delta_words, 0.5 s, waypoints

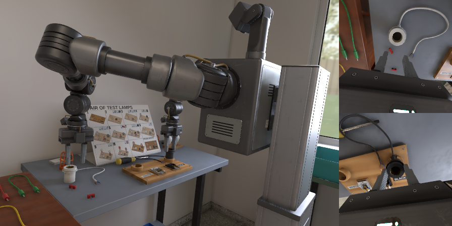R 31 322 1138, 0 100 0, 68 0 73, 45. L -319 307 814, 0 100 0, 78 0 63, 41. Base. Camera 403, 1 12 99, 100 -9 0

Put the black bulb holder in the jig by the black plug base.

R down 6 tipaway 0 close 10 L right 0 tipaway 0 B500500499
